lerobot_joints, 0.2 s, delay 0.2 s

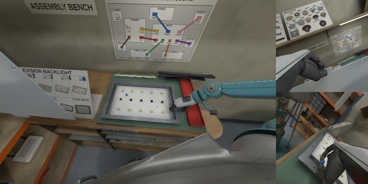R joints 47 86 -86 112 120 -26 -75, 308 -331 69, 3 6 -100, 41 91 6, 2, tips 17 33 107, 20 57 109, 7 45 63. L joints 101 68 -45 90 109 -92 19, 432 337 568, -1 -43 -90, -93 34 -15, 0, tips 15 -42 123, 21 -52 125, 4 -53 125. Torso joints 389. Base. Head -20 52. Camera 113 -26 619, 58 -21 -79, -34 -94 0
{"right_j1.pos": 46.9, "right_j2.pos": 86.2, "right_j3.pos": -85.5, "right_j4.pos": 112.1, "right_j5.pos": 120.1, "right_j6.pos": -25.9, "right_j7.pos": -74.7, "right_grip.pos": 2, "right_thumb_x.pos": 16.9, "right_thumb_y.pos": 33.5, "right_thumb_z.pos": 106.8, "right_index_x.pos": 20.0, "right_index_y.pos": 56.7, "right_index_z.pos": 109.3, "right_middle_x.pos": 6.5, "right_middle_y.pos": 44.7, "right_middle_z.pos": 62.8, "left_j1.pos": 100.8, "left_j2.pos": 68.0, "left_j3.pos": -45.0, "left_j4.pos": 89.7, "left_j5.pos": 109.0, "left_j6.pos": -92.3, "left_j7.pos": 18.7, "left_grip.pos": 0, "left_thumb_x.pos": 15.4, "left_thumb_y.pos": -41.8, "left_thumb_z.pos": 123.5, "left_index_x.pos": 21.4, "left_index_y.pos": -52.1, "left_index_z.pos": 124.9, "left_middle_x.pos": 3.9, "left_middle_y.pos": -53.3, "left_middle_z.pos": 124.7, "t1.pos": 389.2, "forward.pos": 0.0, "left.pos": 0.0, "turn_left.pos": 0.0, "pan.pos": -19.9, "tilt.pos": 51.9}

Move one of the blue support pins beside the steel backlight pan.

{"right_j1.pos": 45.1, "right_j2.pos": 86.7, "right_j3.pos": -86.0, "right_j4.pos": 111.2, "right_j5.pos": 124.2, "right_j6.pos": -24.8, "right_j7.pos": -80.2, "right_grip.pos": 0, "right_thumb_x.pos": 18.8, "right_thumb_y.pos": 40.6, "right_thumb_z.pos": 102.1, "right_index_x.pos": 20.8, "right_index_y.pos": 44.6, "right_index_z.pos": 101.2, "right_middle_x.pos": 6.5, "right_middle_y.pos": 44.6, "right_middle_z.pos": 63.0, "left_j1.pos": 100.9, "left_j2.pos": 67.9, "left_j3.pos": -45.0, "left_j4.pos": 89.6, "left_j5.pos": 108.9, "left_j6.pos": -92.4, "left_j7.pos": 18.7, "left_grip.pos": 0, "left_thumb_x.pos": 20.3, "left_thumb_y.pos": -66.9, "left_thumb_z.pos": 111.4, "left_index_x.pos": 19.1, "left_index_y.pos": -32.1, "left_index_z.pos": 114.1, "left_middle_x.pos": 4.8, "left_middle_y.pos": -41.7, "left_middle_z.pos": 117.9, "t1.pos": 389.3, "forward.pos": -0.1, "left.pos": 0.2, "turn_left.pos": 0.0, "pan.pos": -19.8, "tilt.pos": 51.9}
